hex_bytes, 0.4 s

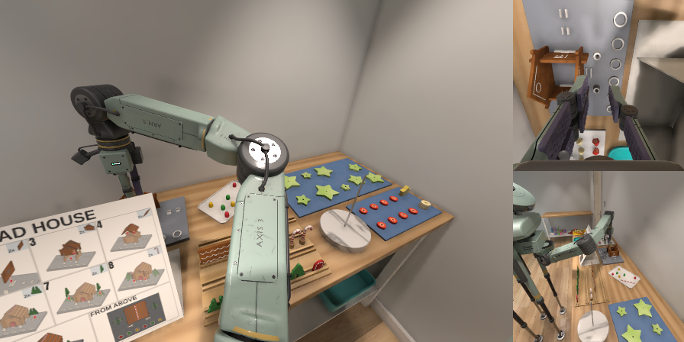R -351 331 384, -9 99 -4, 41 0 -91, 26. Base. Head -24 33. Camera 1368, 0 55 83, 100 0 0

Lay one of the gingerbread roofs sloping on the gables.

AD7AFB7107FF61A782C88800800800800800
